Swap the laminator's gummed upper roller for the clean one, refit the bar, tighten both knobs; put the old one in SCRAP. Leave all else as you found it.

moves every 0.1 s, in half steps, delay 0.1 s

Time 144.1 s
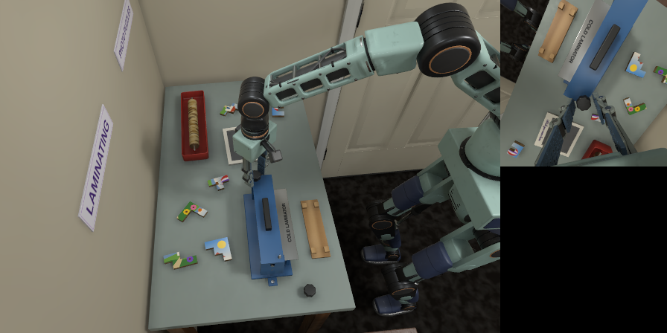C555 R501702388501600500443501418042e580594380

R499498498500392500500
R499498498500390500500
R500500500500390500500
R501502502500392500500
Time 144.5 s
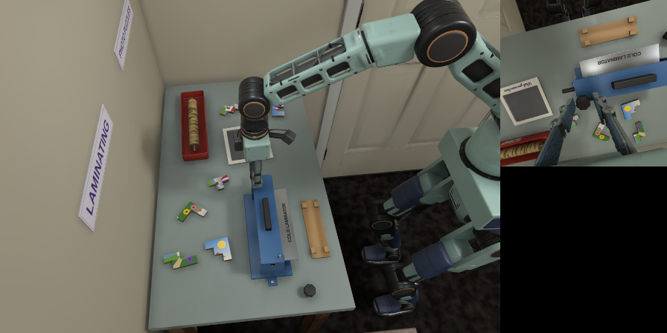C555 R501702388501600500522500402042e580594386

R501500502500390500500
R500500500500390500500
R500500500500390500500
R500500500500392500500
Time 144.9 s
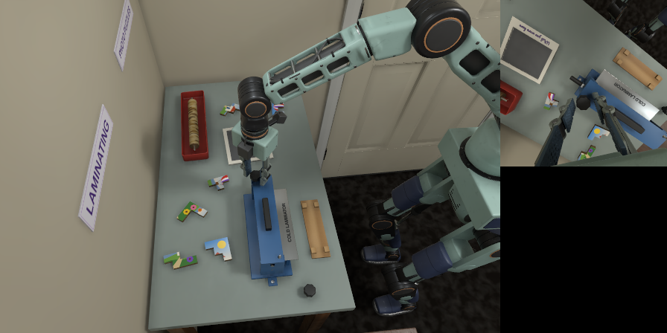C555 R501702388501600500587499450042e580594393

R500500500500390500500
R500500500500390500500
R500502500500390500500
R498500501500392500500
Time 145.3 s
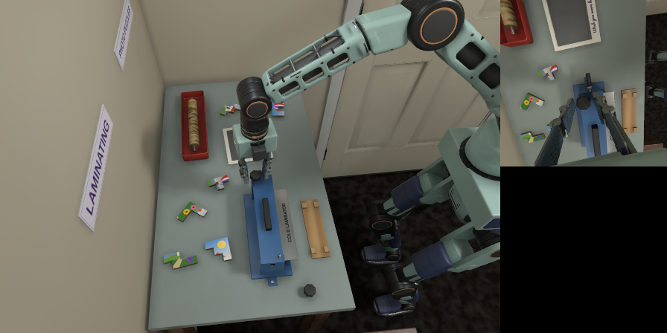C555 R501702388501600500595499531042e580596399

R498500501500388500500
R500500500500390500500
R502500499500390500500
R500500500500392500500
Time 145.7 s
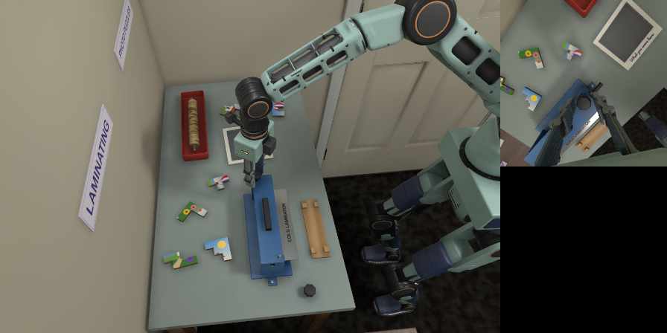C555 R501702388501600501540499592042e580598405

R500502500500400500475
R500502500500440500500
R500500500500488500500
R500498500500546500500
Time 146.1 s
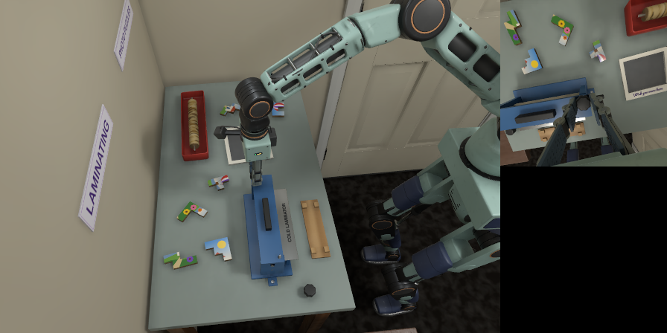C555 R501703387500600500484500599029e580600409

R500498500500590500500
R500498500500606500500
R500498500498612501500
R500498500498610501500
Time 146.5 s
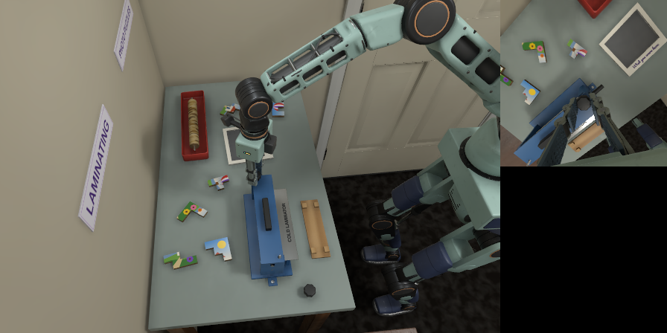C555 R501703388501600500547499588028e580598405

R500498500500610500500
R500498500500610500500
R500498500500610500500
R500498500500608500500
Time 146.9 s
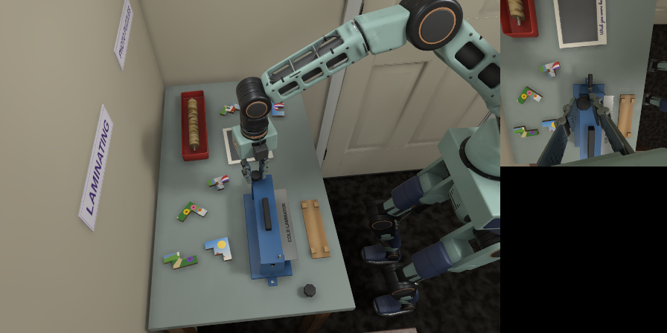C555 R501703388501600500597499523028e580596399

R499498498500610500500
R499498498500608500500
R499498498500610500500
R499498498500610500500
